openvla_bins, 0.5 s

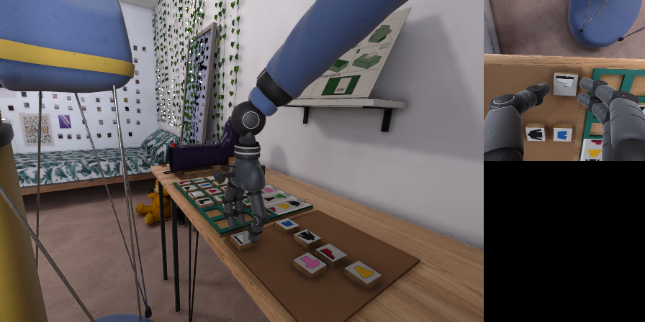R 7 163 552, -3 97 24, -51 -22 83, 52, tips 0 -38 177, 15 37 178, -15 37 178. Camera 1083, 4 -97 -23

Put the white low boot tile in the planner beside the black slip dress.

128 137 132 128 128 128 87 128 128 128 128 128 128 128 128 128
